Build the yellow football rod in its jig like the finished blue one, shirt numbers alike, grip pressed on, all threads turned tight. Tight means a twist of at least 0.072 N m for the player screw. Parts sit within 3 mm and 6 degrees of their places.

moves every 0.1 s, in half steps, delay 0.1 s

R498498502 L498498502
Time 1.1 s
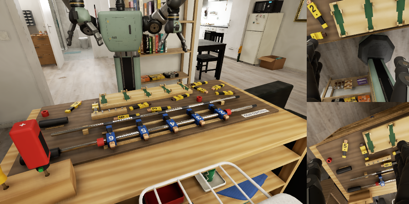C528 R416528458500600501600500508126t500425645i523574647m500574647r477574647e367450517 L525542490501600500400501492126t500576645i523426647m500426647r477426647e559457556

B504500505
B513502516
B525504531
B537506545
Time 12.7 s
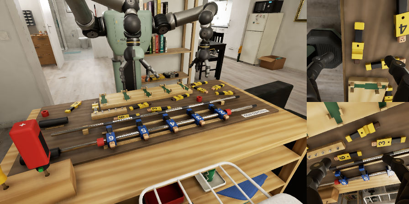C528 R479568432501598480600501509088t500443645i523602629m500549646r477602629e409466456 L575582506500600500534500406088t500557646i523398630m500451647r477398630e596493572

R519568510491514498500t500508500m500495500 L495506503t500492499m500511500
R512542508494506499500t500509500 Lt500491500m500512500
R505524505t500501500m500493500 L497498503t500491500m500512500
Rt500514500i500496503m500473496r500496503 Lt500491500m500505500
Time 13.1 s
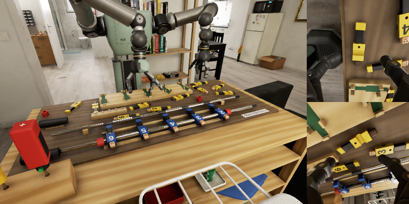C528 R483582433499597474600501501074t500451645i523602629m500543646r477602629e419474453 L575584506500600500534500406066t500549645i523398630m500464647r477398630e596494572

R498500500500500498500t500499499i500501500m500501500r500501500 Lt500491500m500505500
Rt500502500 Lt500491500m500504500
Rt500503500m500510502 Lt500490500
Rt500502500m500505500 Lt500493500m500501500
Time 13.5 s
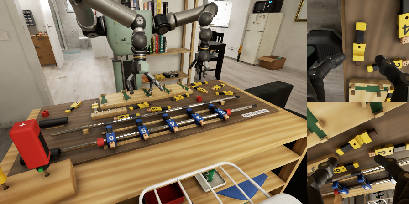C528 R483582433500597474600500500068t500454645i523603629m500539646r477602629e419475453 L575584506500600500534500406050t500539645i523398630m500471647r477398630e596494573

Rt500501500m500503500 Lt500491498i500501501m500515496r500501501
R495496503 L497496503t500499500i500500499m500501500r500500499
Lt500497500m500498500
Li500499499r500499499
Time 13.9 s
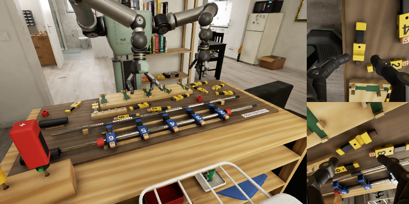C528 R483582433500597474600500501069t500456645i523603629m500543647r477603629e419475453 L575584506500600500534500406037t500532645i523399630m500477646r477399630e596494573

hold
Lt500498500
R498500500 L498500500t500499500
R499514504 L495512497500498500500
R499530506 L494528493500496500500
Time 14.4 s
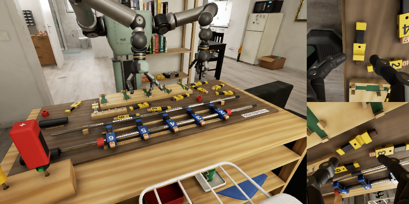C528 R483582433500597474600500501069t500456645i523603629m500543647r477603629e419475453 L575584506500600500534500406040t500530645i523397629m500473646r477397629e596494573

R499540504 L497540495
R498546502 L498546498e505522485
R497544503500500500500 L496544501e505528487
R498534502 L496536501e504526489
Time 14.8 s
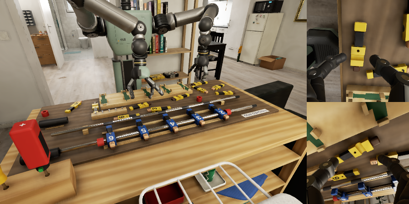C528 R483590434500597474600500501069t500456645i523603629m500543647r477603629e421480451 L575592505500600500536500407040t500530645i523397629m500473646r477397629e597496569

R496524501 L497524503e503520493
R496516501 L498514502
L498506500
R497506503 L498502500
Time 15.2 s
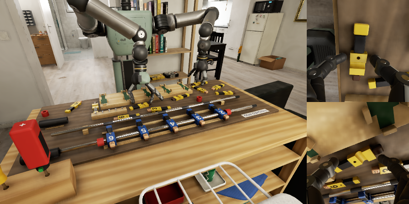C528 R483596434500597474600500501069t500456645i523603629m500543646r477603629e423483450 L575598505500600500536500407040t500530645i523397629m500473646r477397629e597501568

hold
hold
Rt500503500m500496501 Lt500497500m500502500
Rt500506500m500493501 Lt500494500m500506500
Rt500509500m500490501 Lt500490500m500510500
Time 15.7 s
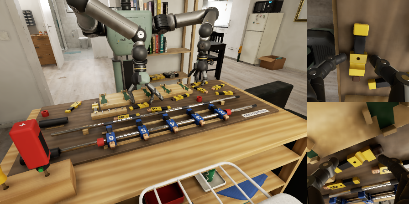C528 R483596434501597474600499500068t500456645i523603629m500543646r477603629e422484449 L575599505500600500536500407039t500530645i523397629m500472646r477397629e597501568

Rt500501499m500497500 L498500502t500498500m500502500
R494506501t500504499i500497503m500490499r500497503 Lt500494499i500503503m500507498r500503503
R494502501t500507499i500494505m500484498r500494505 Lt500491497i500506505m500512496r500506505
R494480501t500509499i500494505m500482498r500494505e504482507 L498500502t500490497i500506505m500514496r500506505
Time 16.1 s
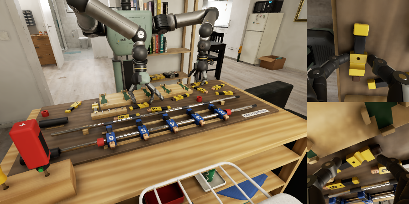C528 R483596434501597474600499501061t500462645i523603629m500540646r477603629e422484449 L575599505500600500536500407028t500525645i523398629m500478646r477398629e597501569

R494456501500494502500t500510499i500494505m500485498r500494505 Lt500490497i500506505r500506505
R491452506500468502500t500511498i500494505m500488498r500494505 L498492502i500506505r500506505
R486466509500438502500t500498501i500506495m500507502r500506495 L497480505i500506505r500506505
R481482508500420500500i500507494m500510503r500507494e443478501 L496468501i500506504r500506504
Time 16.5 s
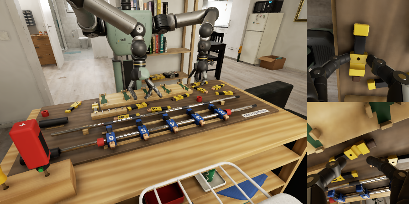C528 R482590434503597474599500511031t500472644i523596635m500521644r477596635e419478451 L575598505500600500536500407025t500523644i523405635m500480646r477405635e597501569

R479490507498414500500i500505496r500505496e438482500 L494462499500498500500
R479494509498412500500i500503497r500503497e430506491 L482464492500488500500i500503502r500503502
R482494510500410500500e429518487 L470470484500478500500i500504503r500504503
R481496508500410500500e436520490 L455480475500468500500
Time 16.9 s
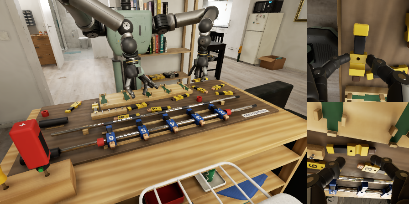C528 R479587437517597480574501567044t500468645i523601630m500530647r477601630e405475450 L573591505500600500539500408025t500523644i523411640m500480646r477411640e597499569

R481496508500410500500i500503497r500503497e445524492 L447488473500462500500i500501501r500501501
R480498511500408502500e458518495 L442494472500458500500i500498499r500498499
R481496508498410500500e468520495 L442494472500458500500
R483496508498410500500e481514496 L442494472500458500500
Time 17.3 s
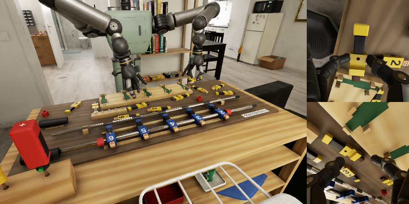C528 R476586439525597496515500599045t500468645i523600632m500531647r477600632e393479449 L563588499500600500562500422025t500523644i523413641m500480646r477413641e595493559

R484498510500410500500e495512495 L444494472500458500500
R484496510498408500500e507508496 L442494472498458502500
R484496510498410500500 L442494472498458502500
R484496512498410500500e530498497 L445496474500458500500
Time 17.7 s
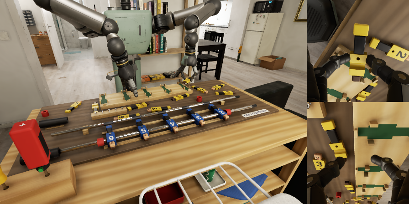C528 R472586441522597512450501586045t500468645i523600631m500531647r477600631e390482448 L551587492500600500584500445025t500523644i523411640m500480646r477411640e592489546

R486496511500410500500e538496497 L445494474500460500500
R486498511500410502500e547492500 L442494472498458500500
R486496511498410500500e549492501 L445494474498458500500
R487496513498408500500e550490503 L445494474500458500500
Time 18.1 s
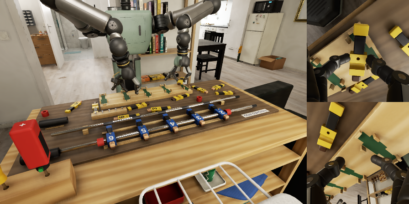C528 R469585443509597524407500536045t500468645i523600631m500531647r477600631e397480448 L539587486500600500597500474025t500523644i523411640m500480646r477411640e586487534

R487496513500410500500e550490505 L445494474500458500500
R485496514500410500500e551490509 L447496473500460502500
R485498514498408500500e547490510 L449496475498464502500
R485498514498410500500e546484512 L454496480498468500500
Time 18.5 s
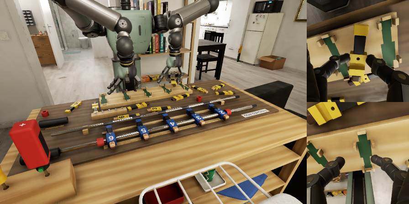C528 R466585445493597525405501469045t500468645i523600631m500531647r477600631e407477449 L528586479500600501600500505025t500523644i523411640m500480646r477411640e579486522

R485498514500412500500e537488510 L461496482500470500500
R485498516500412500500e533488511 L465498483500474500500
R485500516500414500500 L470502486500478500500
R488500511498426500500 L477506489498484500500
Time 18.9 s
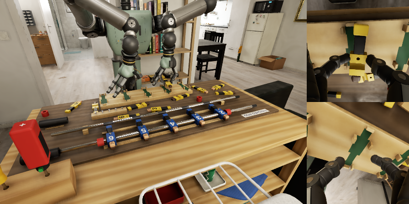C528 R462585448480597515444501417045t500468645i523600631m500531647r477600631e414474452 L519585475500600501596500527025t500523644i523411640m500480646r477411640e573486515

R490502510498444500500 L485508495498492500500
R492506508500466500500 L492508500
R493512506500484500500 L496506501
L498504500500500500500
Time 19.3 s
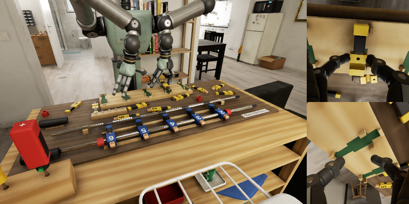C528 R460585450475597504485501401045t500468645i523600631m500531647r477600631e418470455 L516587473500600500594500535025t500523644i523411640m500480646r477411640e571488512

hold
R498498502
hold
hold
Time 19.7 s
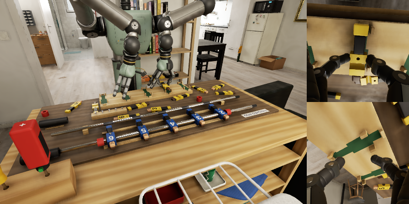C528 R460587450475597504487501401045t500468645i523600631m500531647r477600631e418471454 L516588473500600500594500535025t500523644i523411640m500480646r477411640e571488511

hold
R500500502
Lt500492498m500513495
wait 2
L506500499500498500500
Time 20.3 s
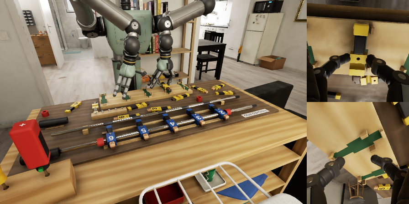C528 R460587450475597504487501401045t500468645i523600631m500531647r477600631e418471454 L516588473500600500594500535025t500523644i523411640m500480646r477411640e571488511

L513506495500496500500
L510512498500496500500
L502516502
L498518502
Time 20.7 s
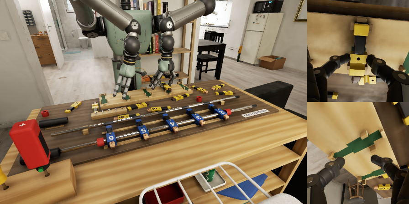C528 R460587450475597504487501401045t500468645i523600631m500531647r477600631e418471454 L518589472500600500593500537025t500523644i523411640m500480646r477411640e572489512

L498516502
L498510500
L498506502
L498502502
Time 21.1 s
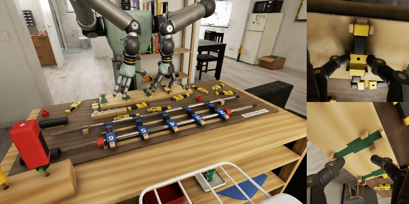C528 R460587450475597504487501401045t500468645i523600631m500531647r477600631e418471454 L518593472500600500593500537025t500523644i523411640m500480646r477411640e572492511

hold
hold
R490496492500508498500t500504500i500503498m500497500r500503498 Lt500496499m500506498
R478494483499518496500t500505500m500495500 Lt500501500m500501500
R462490470498530492500t500505500m500495500 Lm500499500
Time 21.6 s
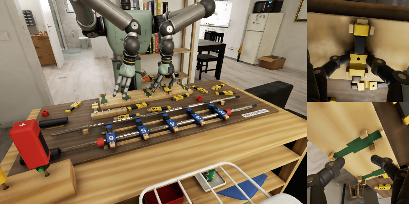C528 R459587449476597504485501401045t500468645i523601631m500530647r477601631e417471454 L518593472500600500593500537025t500523644i523411640m500480646r477411640e572492511

R452488462498542490500t500505500m500495500e418518482
R444486453495550489500t500505500m500495500e401528481 Lt500502500
R439486448493554489500t500503499i500499501m500495499r500499501e397528489 Lt500502500m500500499
R437486447491554490500t500501500i500501500m500499500r500501500e396536493 Lt500506500i500499499m500495500r500499499
